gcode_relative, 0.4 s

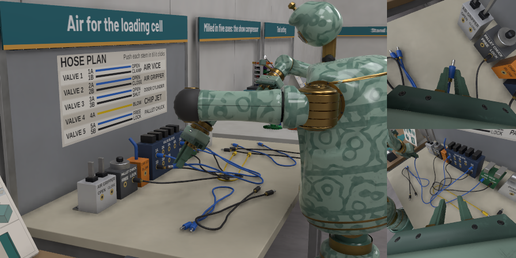R 433 -440 268, 44 63 -64, 82 -58 -1, 28. L 520 114 131, 40 40 -82, 70 -71 -1, 14. Base. Camera -96 1416 532, 39 -90 -20, -92 -40 0

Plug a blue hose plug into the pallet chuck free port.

T2 G91 G1 X43.5 Y9.3 Z11.3 A-0.3 B-0.1 C-15.5 S7.3
